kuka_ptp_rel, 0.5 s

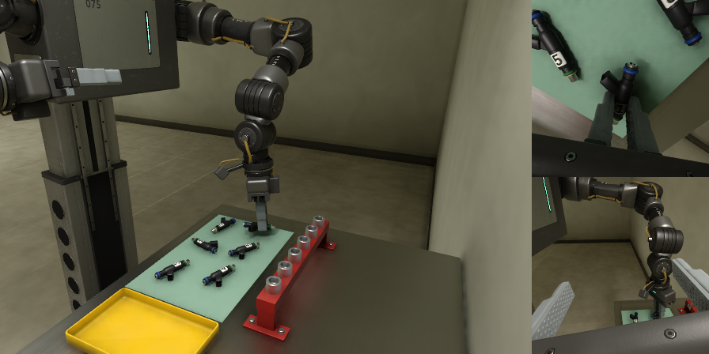R joints 16 62 -1 122 -54 50 -132, 376 -248 363, -8 99 -7, 97 9 23, 110. L joints 84 5 -116 88 -61 -12 -156, 509 50 30, 13 -3 -99, -51 86 -9, 15. Torso joints 843. Camera 933 -579 438, -52 78 -36, 83 56 2

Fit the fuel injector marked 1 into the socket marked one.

R: PTP_REL {A1 -0.05, A2 0.03, A3 0.03, A4 -0.04, A5 0.00, A6 0.06, A7 -0.05}
L: PTP_REL {A1 -1.36, A2 12.06, A3 6.74, A4 6.73, A5 8.47, A6 0.31, A7 5.19}
L: GRIP(0.0)
